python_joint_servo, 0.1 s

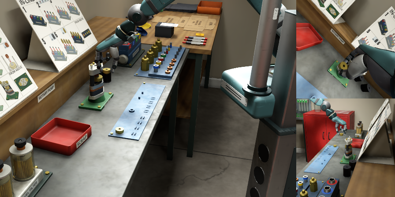R joints -65 34 95 14 0, 309 580 980, 0 0 -100, 42 91 0, 13, tips 15 27 124, 16 67 125, 7 45 63. Torso joints 637. Base. Camera -978 822 1472, 86 -27 -42, -29 -96 3
arm.servo_j([-1.141, 0.587, 1.666, 0.246, -0.001])
arm.gripper.move(0.013)
arm.move_thumb(0.015, 0.027, 0.124)
arm.move_index(0.016, 0.067, 0.125)
arm.move_middle(0.007, 0.045, 0.063)
torso.move(0.637)
base.move(0.000, 0.000, 0.000)

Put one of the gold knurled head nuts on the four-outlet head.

arm.servo_j([-1.108, 0.655, 1.477, 0.367, -0.006])
arm.gripper.move(0.000)
arm.move_thumb(0.016, 0.039, 0.121)
arm.move_index(0.017, 0.056, 0.122)
